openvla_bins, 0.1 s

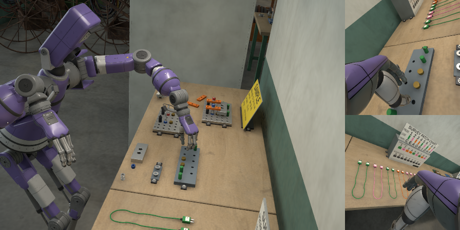R -351 115 1059, -7 87 48, 76 36 -55, 96, tips 15 -12 123, 21 106 124, 4 106 125, -13 107 122. L 63 138 1565, -8 87 48, -59 -43 68, 30, tips 15 -24 124, 23 -69 126, 6 -69 126, -10 -40 66. Base. Camera 954, 7 -87 -48

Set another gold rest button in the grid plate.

128 128 128 128 128 128 255 128 128 128 128 128 128 128 128 128 128 128 128 129 135 128 128 128 126 81 128 128 128 128 128 128 128 128 128 128 128 128 128 128 128
